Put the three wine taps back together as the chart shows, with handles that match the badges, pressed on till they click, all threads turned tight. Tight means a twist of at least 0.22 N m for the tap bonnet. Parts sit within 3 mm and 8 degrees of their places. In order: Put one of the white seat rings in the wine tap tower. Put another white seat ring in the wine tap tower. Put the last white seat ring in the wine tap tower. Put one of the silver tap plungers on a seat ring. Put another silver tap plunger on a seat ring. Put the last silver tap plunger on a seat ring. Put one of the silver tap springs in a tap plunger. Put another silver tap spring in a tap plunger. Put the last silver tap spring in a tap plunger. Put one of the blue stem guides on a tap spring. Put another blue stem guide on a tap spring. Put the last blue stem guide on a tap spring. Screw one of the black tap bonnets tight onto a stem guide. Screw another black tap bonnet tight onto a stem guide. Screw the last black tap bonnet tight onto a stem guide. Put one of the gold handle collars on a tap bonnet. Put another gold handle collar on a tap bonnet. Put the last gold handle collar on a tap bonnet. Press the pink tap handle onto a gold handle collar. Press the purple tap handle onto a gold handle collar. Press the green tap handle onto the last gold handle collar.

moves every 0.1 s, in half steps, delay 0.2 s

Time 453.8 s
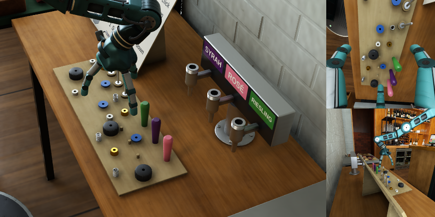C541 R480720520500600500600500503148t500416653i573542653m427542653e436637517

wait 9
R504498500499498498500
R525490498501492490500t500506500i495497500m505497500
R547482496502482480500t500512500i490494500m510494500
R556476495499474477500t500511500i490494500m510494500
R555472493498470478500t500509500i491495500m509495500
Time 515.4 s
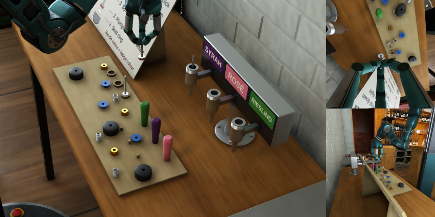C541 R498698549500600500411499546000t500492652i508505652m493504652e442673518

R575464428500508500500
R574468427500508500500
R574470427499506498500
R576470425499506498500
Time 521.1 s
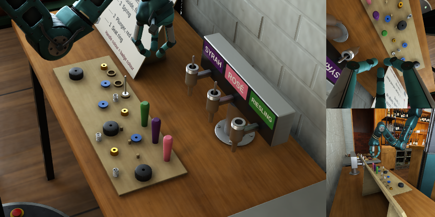C541 R498700539501600499415501553018t500483652i515509652m485509652e438675513

R438568544501498502500
R452576536
R471570521501498502500
R488552508
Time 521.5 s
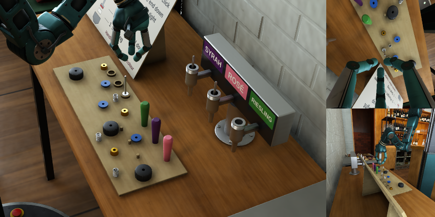C541 R485714549500600499415501552018t500483652i515509652m485509652e429678512

R498530501
R500514500502500499500
hold
hold
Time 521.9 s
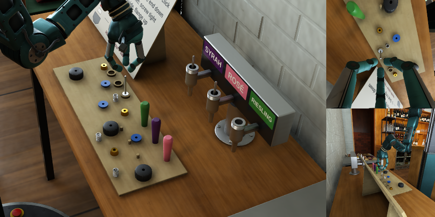C541 R483721550500600500414500551018t500483652i515509652m485509652e427679510

hold
hold
R502520499
R502540499
R500546500
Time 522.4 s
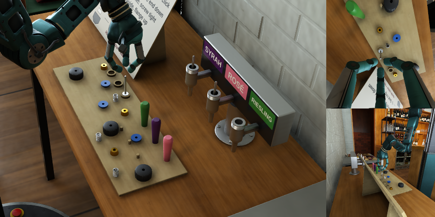C541 R483722550500600500414500551018t500483652i515509652m485509652e427679510

R500538500
R500528500
R500518500
hold
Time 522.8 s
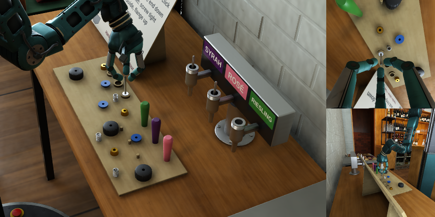C541 R484730550500600500414500551018t500483652i515509652m485509652e426680509

hold
hold
Rt500505500i496498500m504498500
hold
Rt500505500m504498500
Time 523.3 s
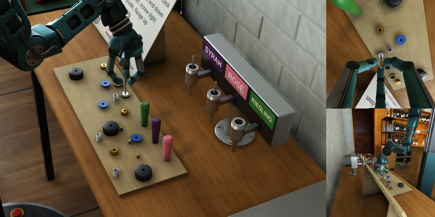C541 R484732550500600500414500551018t500483652i515509652m485509652e426680509

Rt500505500i496498500m504498500
Rt500505500i496498500m504498500
Rt500505500i496498500m504497500
Rt500503500i496498500m505497500
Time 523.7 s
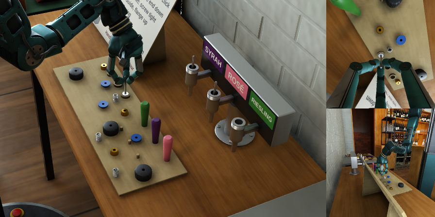C541 R484732550500600500414500551006t500490652i511506652m490506653e426680509

Rt500503498i496497497m505497497
Rt500508495i489494493m510494493
Rt500512492i484491488m516491488
Rt500512493i484491489
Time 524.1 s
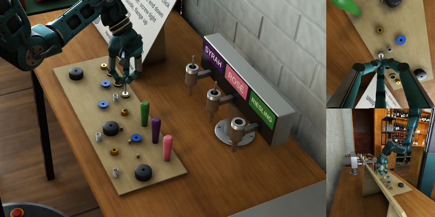C541 R484732550500600500414500551002t500492653i509505653m492505653e426680509

hold
hold
R501472497
R504444495
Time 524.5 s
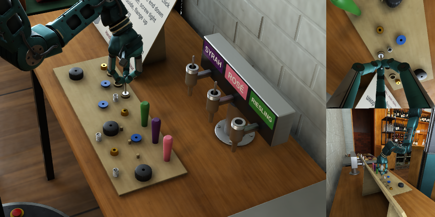C541 R484732550500600500414500551000t500494651i509505652m493504652e426680509

R517422482
R535416466498502501500
R551420451
R562432441500502500500
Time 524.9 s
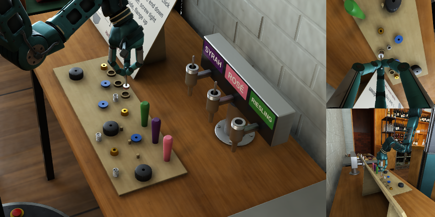C541 R486720548500600500414500551000t500494651i509505652m493504652e429679510

R567442434500502500500
R570448431
R572452430
R574454429499502498500
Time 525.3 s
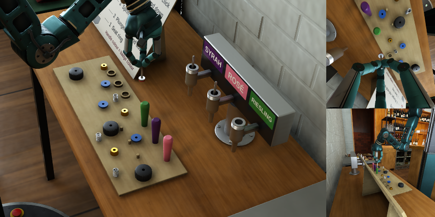C541 R499706535500600500415500553000t500494651i509505652m493504652e437677509

R575458428
R575460428500502500500
R574464427500502500500
R576464425499502498500
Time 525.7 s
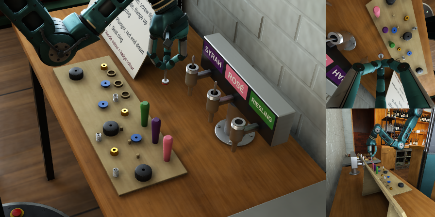C541 R515696520500600500416500554000t500494651i509505652m493504652e450672506

R576468425499502498500
R576468425
R576472425500502500500
R577474427t500510495m515493490
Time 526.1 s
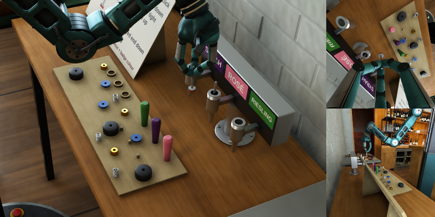C541 R531689504500600500416500555000t500494651i509505652m493504652e463665501

R576480425499502498500m515493490
R572486428499502498500m515493490
R554504447m515493490
R531518471499502498500m515493490
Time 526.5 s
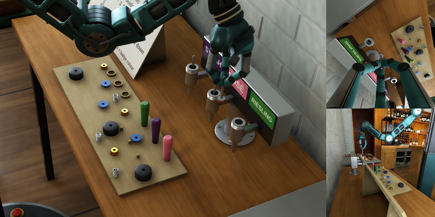C541 R547684487499600500417499556000t500493652i509505652m492504652e475654493

R512520490m516493490
R503510498m516493490
Rm515493490
R498502501m515493490
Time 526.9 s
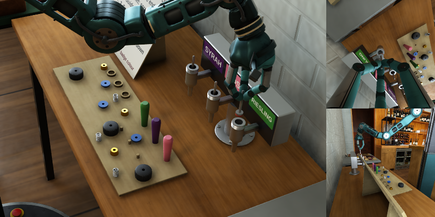C541 R553687481500600500418500557000t500493652i509505652m492504652e477652491

Rm516493490
Ri484491489m516493490
R500502500m516493490
R500514500m516493490
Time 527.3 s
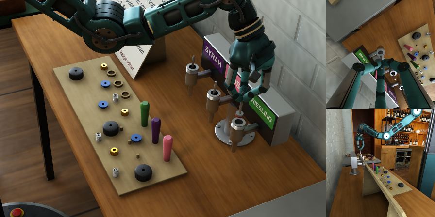C541 R553687481500600500418500557000t500494652i509505652m492504652e476652491

R500528500i484491490m516493491
R502528499t501510494m516493491
R502518499m516493490
R500508500m516493490
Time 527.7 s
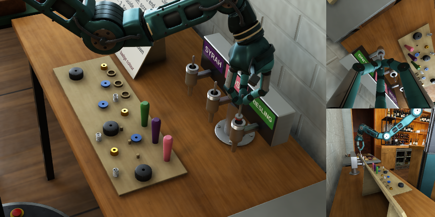C541 R553691482500600500418500557000t500493652i508505652m492504652e475653491

Rt501510494m516493490
Rt501510494m516493490
R500500500t501510494m516494490
R500502500i484491489m516494490
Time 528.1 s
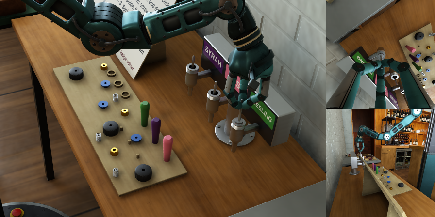C541 R553693481500600500418500557000t500494651i509505652m492504652e475654491

R502516499m516494490
R500528500m516494490
R500532500t501510495i484491490m516494491
R500530500t501510495m516494491
R502522499t501510495m516494491
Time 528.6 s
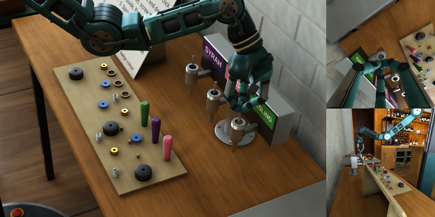C541 R553697481500600500418500557000t500494651i509505652m492504652e474655491

R500514500t501510494i484491489m516494490
Rt501510494m516494490
R500502500t501510494m516494490
Rt501510494m516494490
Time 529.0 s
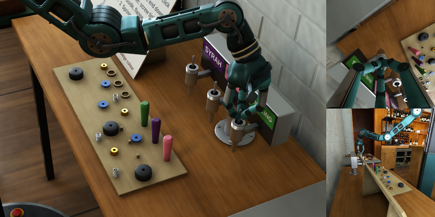C541 R553701481500600500418500557000t500494651i509505652m492504652e474655491

Rt501510494m516494490
Rt501507496i488493493m512496493
Rt500503499i496498498m504498498
Rt500499500i501500500m499500500
Rt500499500
Rt500498500i501501500m499501500
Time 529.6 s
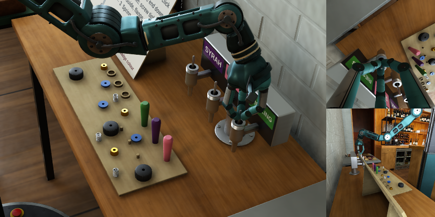C541 R553701481500600500418500557003t500492652i510506652m491505652e474655491

Rt500498500i502501500m498501500
Rt500494500i504502500m496502500
Rt500494500i504502500m496502500
Ri502501500
hold
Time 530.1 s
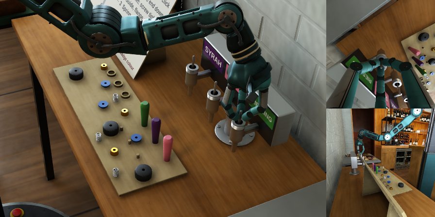C541 R553701481500600500418500557012t500486652i513508652m488507652e474655491

Rt500499500
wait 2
R494472502t500495500i504502500m496502500
R482448505500498500500
R446450513500494500500
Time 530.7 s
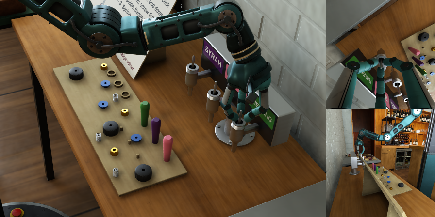C541 R553699481500600500418500557017t500483652i514508652m486508652e474655491

R410472522500492500500
R391492527500492500500
R388508529501494502500
R390520528501494502500
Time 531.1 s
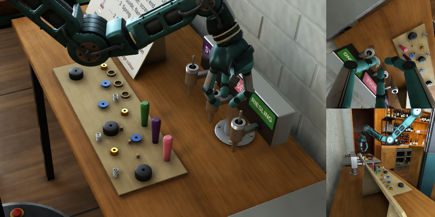C541 R537692485501600499415501553024t500480652i518510652m483510652e463665493

R391526527501492502500
R392532528499492503500
R392536528499492503500
R393540526501492502500
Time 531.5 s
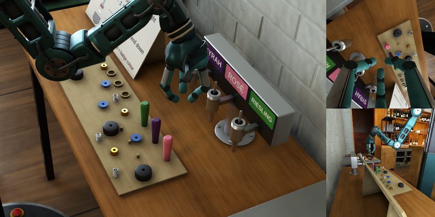C541 R514697492501600500413501549024t500479652i518510652m483510652e444676494

R395544525501494502500
R397548525501494502500
R402550525501492502500
R406558524501492502500
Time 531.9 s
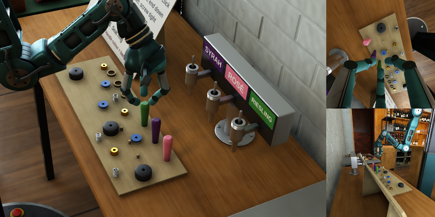C541 R492706497501600500410501544024t500479652i518510652m483510652e421683493

R411566524501494502500
R422578519501494502500
R438584514500494500500
R463576509500494500500
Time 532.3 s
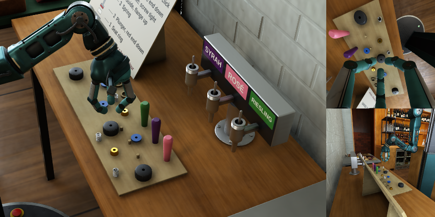C541 R473720502500600500408500539024t500479652i518510652m483510652e399682486

R486560504
R498536501
R501514502
hold
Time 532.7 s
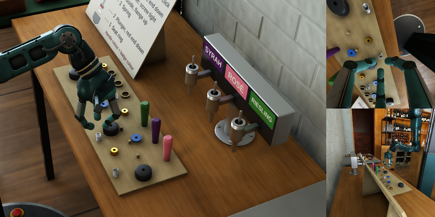C541 R468732503500600500407500537024t500479652i518510652m483510652e392681482

R500500500
hold
hold
R500518500
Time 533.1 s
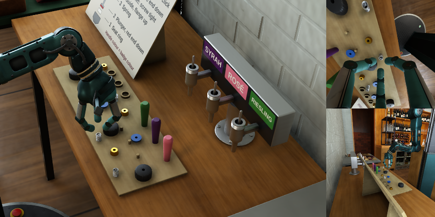C541 R468733503500600500407500537024t500479652i518510652m483510652e392681482

R500536500
R500540500
R500532500
R500524500
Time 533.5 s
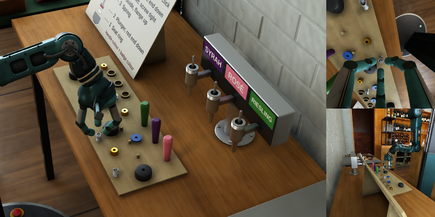C541 R468739503500600500407500537024t500479652i518510652m483510652e392681482

R500516500
R500508500
hold
hold
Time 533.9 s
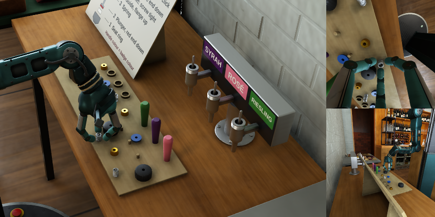C541 R468742503500600500407500537024t500479652i518510652m483510652e392681482

R500500500
Rt500502500i498499500m502499500
Rt500504500i496498500m504498500
hold
Rt500504500i496498500m504498500
Rt500504500i496498500m504498500
hold
